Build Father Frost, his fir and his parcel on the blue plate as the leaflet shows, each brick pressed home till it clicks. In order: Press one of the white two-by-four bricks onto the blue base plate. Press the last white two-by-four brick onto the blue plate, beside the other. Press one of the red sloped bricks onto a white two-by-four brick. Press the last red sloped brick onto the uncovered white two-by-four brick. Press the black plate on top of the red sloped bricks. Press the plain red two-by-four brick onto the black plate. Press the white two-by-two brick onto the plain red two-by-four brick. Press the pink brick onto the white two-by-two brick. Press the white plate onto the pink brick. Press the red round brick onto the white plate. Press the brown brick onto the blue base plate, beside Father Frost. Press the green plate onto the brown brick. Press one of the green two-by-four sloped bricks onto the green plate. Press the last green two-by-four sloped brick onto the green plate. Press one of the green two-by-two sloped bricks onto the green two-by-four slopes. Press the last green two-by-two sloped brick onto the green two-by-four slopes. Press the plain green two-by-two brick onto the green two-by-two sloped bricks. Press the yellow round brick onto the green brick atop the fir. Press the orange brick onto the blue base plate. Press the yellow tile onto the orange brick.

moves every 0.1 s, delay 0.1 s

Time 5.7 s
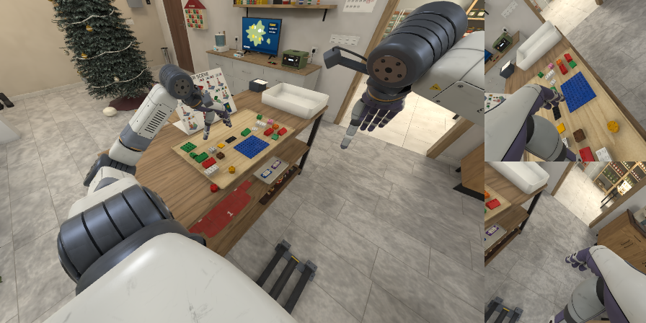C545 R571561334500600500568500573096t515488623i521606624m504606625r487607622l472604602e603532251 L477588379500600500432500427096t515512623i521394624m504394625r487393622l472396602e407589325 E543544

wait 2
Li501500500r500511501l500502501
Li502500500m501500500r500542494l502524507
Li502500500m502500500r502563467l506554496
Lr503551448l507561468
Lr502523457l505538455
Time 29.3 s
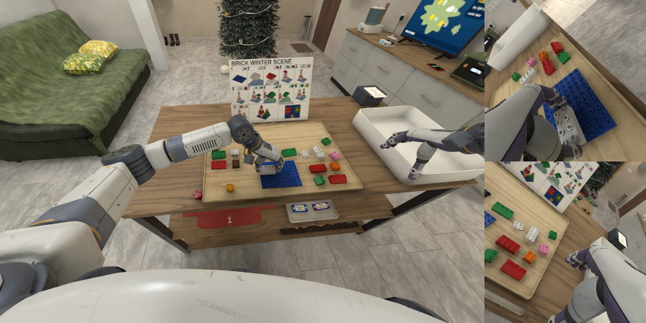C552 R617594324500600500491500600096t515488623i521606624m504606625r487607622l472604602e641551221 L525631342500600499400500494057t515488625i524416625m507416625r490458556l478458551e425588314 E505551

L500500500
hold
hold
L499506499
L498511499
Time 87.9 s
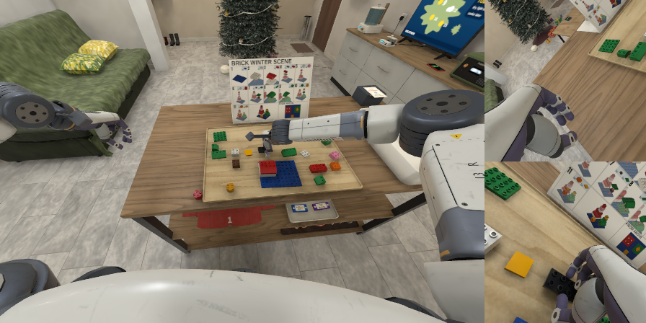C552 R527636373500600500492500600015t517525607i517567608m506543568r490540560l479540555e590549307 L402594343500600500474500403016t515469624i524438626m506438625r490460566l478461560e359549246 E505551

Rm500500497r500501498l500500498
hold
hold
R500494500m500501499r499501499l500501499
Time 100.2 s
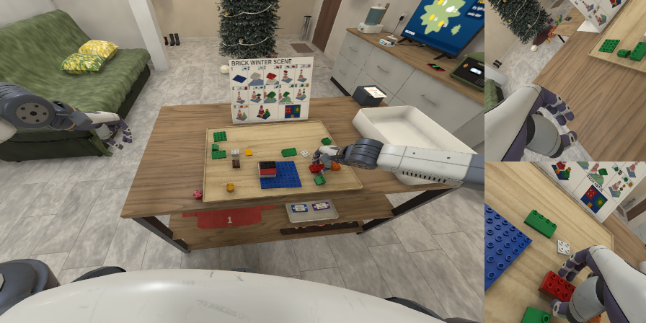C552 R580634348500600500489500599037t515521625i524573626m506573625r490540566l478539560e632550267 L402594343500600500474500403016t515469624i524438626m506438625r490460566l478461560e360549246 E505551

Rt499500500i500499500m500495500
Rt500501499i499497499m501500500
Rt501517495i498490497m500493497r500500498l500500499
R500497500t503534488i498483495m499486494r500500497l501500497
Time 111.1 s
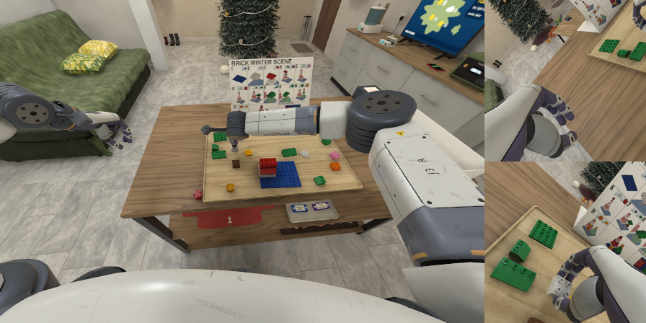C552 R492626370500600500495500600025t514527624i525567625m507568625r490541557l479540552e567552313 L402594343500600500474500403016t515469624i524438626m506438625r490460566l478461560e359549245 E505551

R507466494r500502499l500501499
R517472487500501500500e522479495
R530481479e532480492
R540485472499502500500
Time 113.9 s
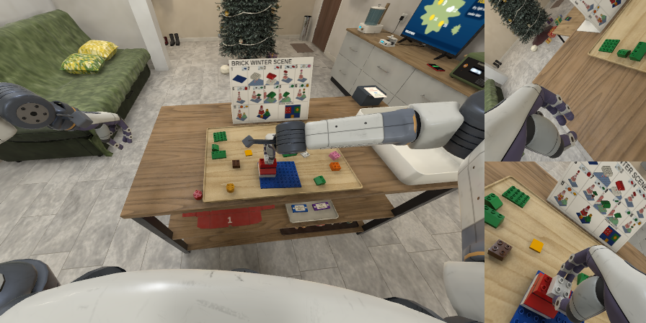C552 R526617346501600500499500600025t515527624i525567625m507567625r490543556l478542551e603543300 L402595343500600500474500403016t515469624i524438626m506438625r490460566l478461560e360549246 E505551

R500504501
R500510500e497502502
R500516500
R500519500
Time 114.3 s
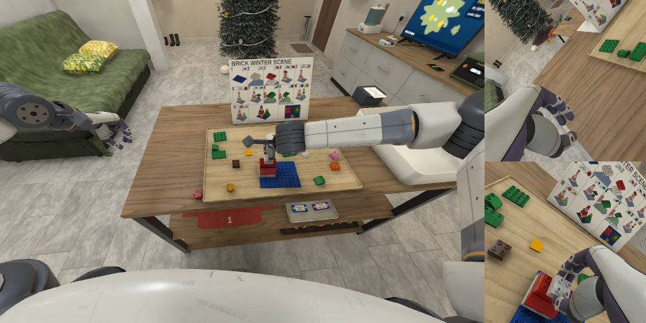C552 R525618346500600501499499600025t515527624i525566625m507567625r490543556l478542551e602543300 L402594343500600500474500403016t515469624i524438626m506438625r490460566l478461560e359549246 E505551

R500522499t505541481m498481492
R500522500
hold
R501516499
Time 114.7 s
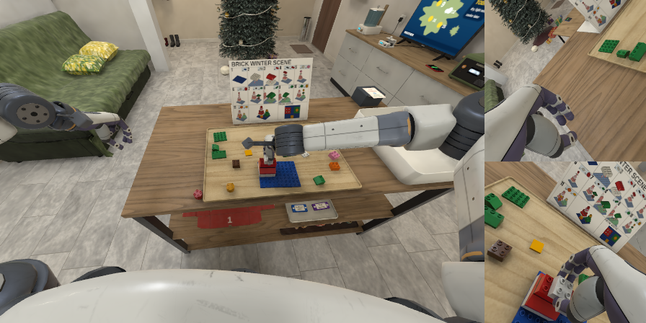C552 R525619348500600502499498600025t514525624i524565624m506566623r490543556l478542551e602544302 L402594343500600501474501403016t515469624i524438626m506438625r490460566l478461560e360549247 E505551

R501512499
R501511499
hold
hold
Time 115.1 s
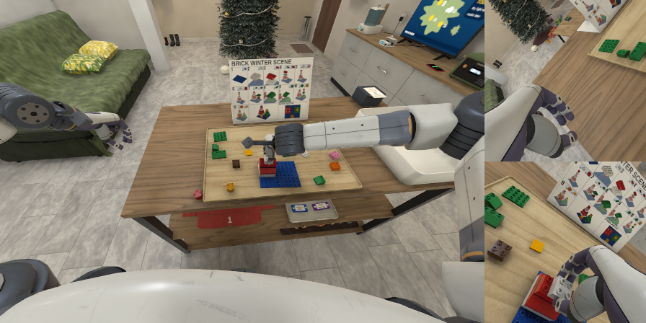C552 R525618347500600501499499600025t514525624i524565624m505566623r490543556l478542551e602544301 L402594343500600500474500403016t515469624i524438626m506438625r490460566l478461560e360549246 E505551

R501506499t504533488i497485496m500486495
R501502499t501512498i499495499m500495499
R501502499t500499500i500501500m500501500
R501502499t500497500i501503500m500503500
Rt500496499i501505500m500505500
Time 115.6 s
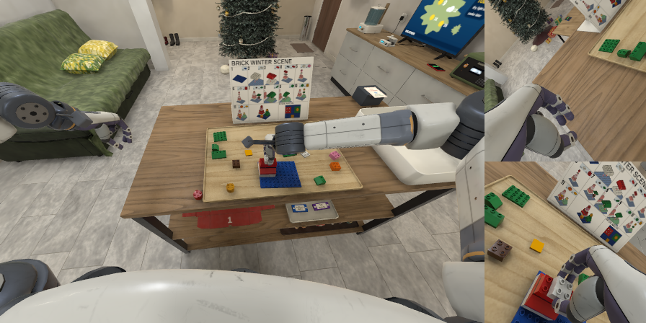C552 R525618346500600501499499600027t514524624i524566625m506566624r490543556l478542551e602544300 L402595343500600500474500403016t515469624i524438626m506438625r490460566l478461560e360549245 E505551

R501500499t501494499i500507500m500507500r500498503l500498504
R501493500t501497500i500506500m500506501r500498506l500499503
R503486501i499502500m500502501r500500505l501498506e505490496
R512483503500498500500t500501501r500500503e512486490
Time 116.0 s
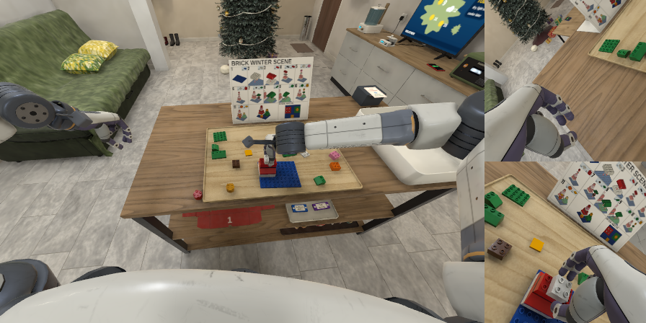C552 R526618346501600500499500600040t515519624i524574625m506574624r490541559l478540554e603543300 L402594343500600500474500403016t515469624i524438626m506438625r490460566l478461560e359549246 E505551

R524487506500496500500i500499501r500500502l500500503
R541495510500493500500t500501500r500500502l500500502
R553503514500491500500r500500502
R561508516500490500500r500500502e540505463
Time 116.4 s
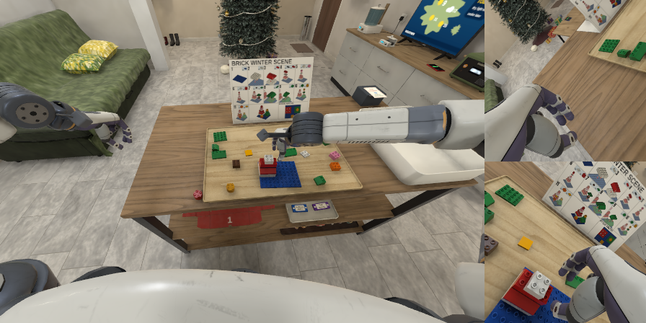C552 R534613348501600500494500600039t515520624i524574626m506574625r490541563l478540558e610540294 L403595343500600500474500403016t515469624i524438626m506438625r490460566l478461560e360549246 E505551

R562509516500490500500l501500501e534503464
R561509515500490500500r500499501e529503466
R561508516500490500500r500499501e525504468
R561508516500490500500e520502472
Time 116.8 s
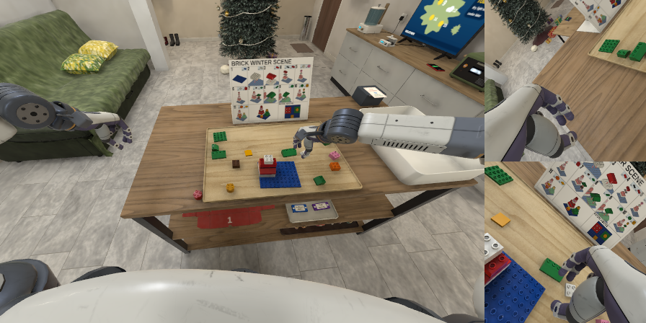C552 R557616354501600500481500598038t515520624i524573626m506574625r490541565l479539559e623542280 L402595343500600500474500403016t515469624i524438626m506438625r490460566l478461560e359549246 E505551

R562509516500490500500r500500501e515502477
R561509516501490500500
R561509516501490500500
R558510515500490500500
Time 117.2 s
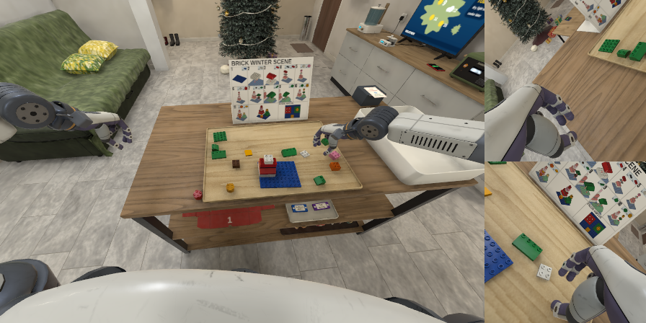C552 R583620361500600500467500594038t515520624i524573626m506574625r490540566l479539559e630543271 L402595343500600500474500403016t515469624i524438626m506438625r490460566l478461560e359549245 E505551

R553511514500491500500
R540513510500492500500
R526513507
R512509503500497499500
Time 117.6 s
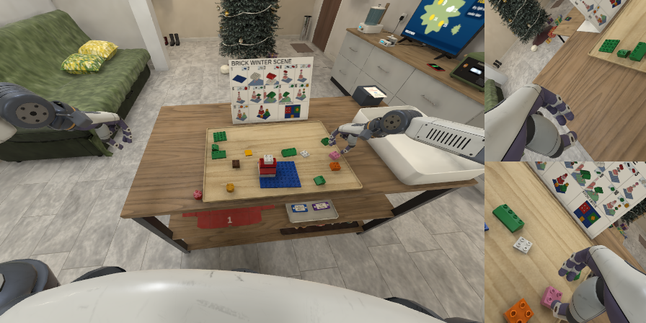C552 R602624365500600500457500590038t515520624i524573626m506574625r490541566l479539559e631549269 L402594343500600500474500403016t515469624i524438626m506438625r490460566l478461560e359549245 E505551

hold
hold
hold
hold
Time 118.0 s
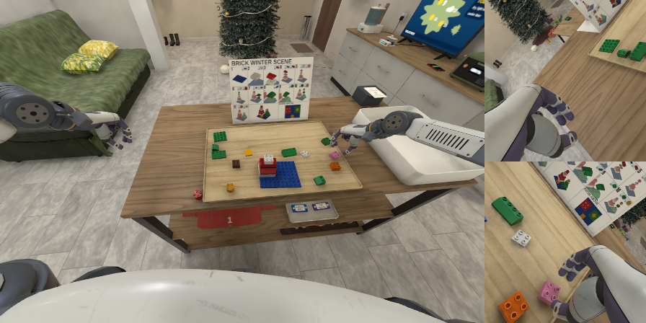C552 R604625366500600500455500589038t515520624i524573626m506574625r490541566l479539559e631551269 L402594343500600500474500403016t515469624i524438626m506438625r490460566l478461560e360549246 E505551

R500511500
R499521499500501500500e498505504
R499525499e497506505
R500520500
R501513500
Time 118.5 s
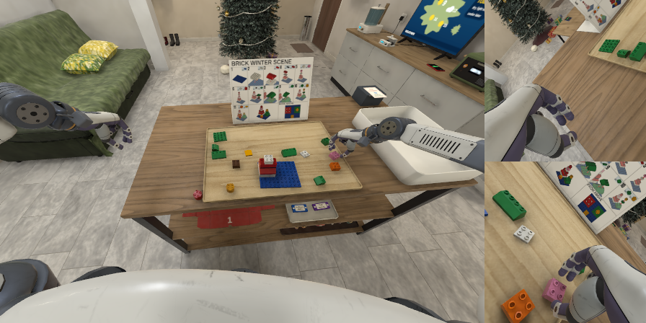C552 R603632366500600500456500590038t515520624i524573626m506574625r490541566l479539559e631553271 L402595343500600500474500403016t515469624i524438626m506438625r490460566l478461560e359549246 E505551

hold
hold
hold
R499501500t500504500i500493499m501496500
hold
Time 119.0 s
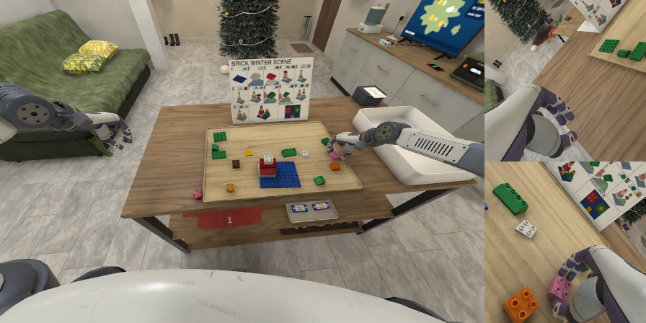C552 R603635366500600500456500590038t515520624i524573626m506574625r490541566l479539559e630555271 L402595343500600500474500403016t515469624i524438626m506438625r490460566l478461560e359549246 E505551

R500502500t500504500m500496500
Rt500504500i499496500m500496500
Rt500499500i499501500m500496500
R500500500m500496500
R500497500t501509498i499496499m500497499
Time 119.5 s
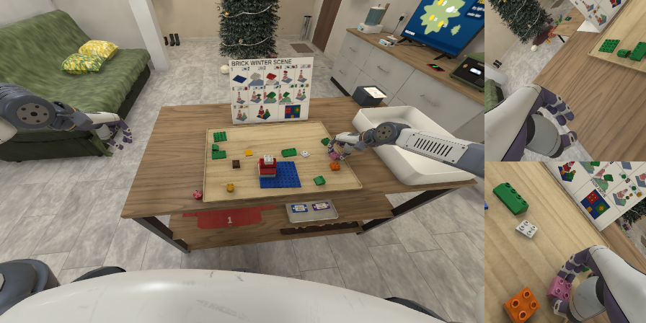C552 R603635366500600500456500590029t515523624i524567625m507568625r490541566l479539559e630555271 L402595343500600500474500403016t515469624i524438626m506438625r490460566l478461560e360549246 E505551

R500492500t503527492i499488497m499491496r500500497l500500498
R500483500t504540484i498481494m499484492
R500479500t504541482i498479493m499481491r500500497l501500497
R500484500i497478492m499480491r500500497
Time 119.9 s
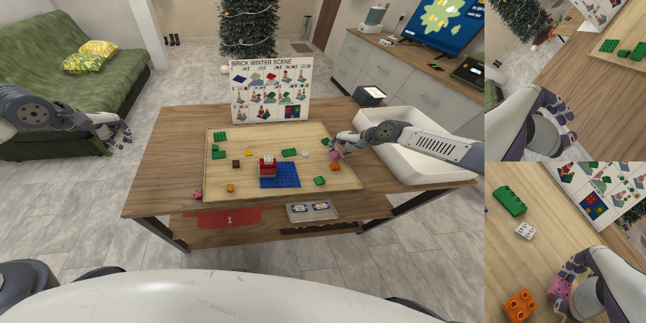C552 R603632366500600500456500590026t515526624i523567625m506567625r490540564l479539558e630554271 L402595343500600500474500403016t515469624i524438626m506438625r490460566l478461560e359549245 E505551

R500493500r500500497l501500498
Rt505540482r500500497l500500498
Rr500500497l500500498
hold
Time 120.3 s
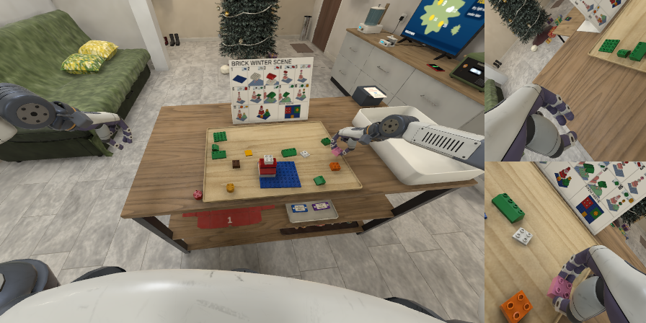C552 R603628366501600500456500590025t515526624i522566625m506567625r490540560l479539555e631552270 L402595343500600500474500403016t515469624i524438626m506438625r490460566l478461560e359549245 E505551

R500496500r500501497l500501498
R500490500
R500479500
R500466500r499501499l500501499e503486493
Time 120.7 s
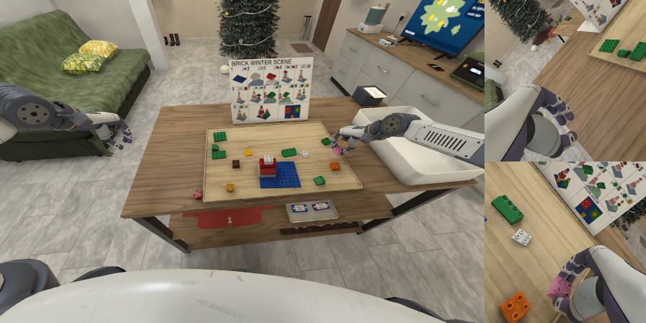C552 R603626366500600500456500590025t515526624i522566625m506567625r490541557l479540553e631552269 L402595343500600500474500403016t515469624i524438626m506438625r490460566l478461560e359549245 E505551

R497460499e503483492
R493463498500501500500e502484494
R482474495500503500500r500501499l500501499e501485495
R467484492500505500500
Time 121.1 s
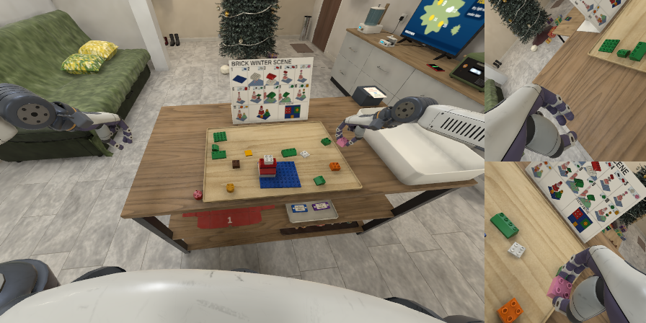C552 R602614366500600500456500590025t515526624i522566625m506567625r490542557l478541552e632546267 L402595343500600500474500403016t515469624i524438626m506438625r490460566l478461560e359549246 E505551

R454491489500507500500
R446494487500508500500
R443495486500509500500
R442495485500510500500e488486517
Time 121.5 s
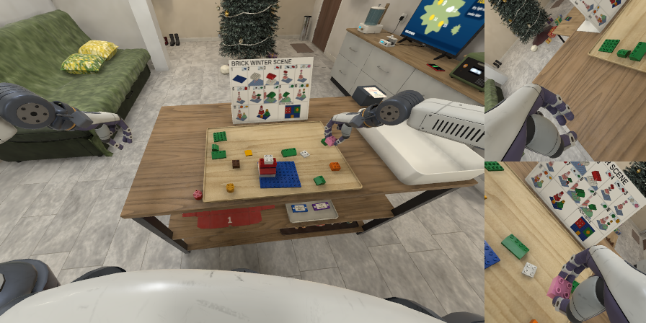C552 R584608361501600501465500594025t515526624i522566625m506567625r490542556l478542551e631541267 L402595343500600500474500403016t515469624i524438626m506438625r490460566l478461560e359549246 E505551

R442495485500510501500e485485520
R442495485500509501500
R442495486499509501500
R442495486499509500500
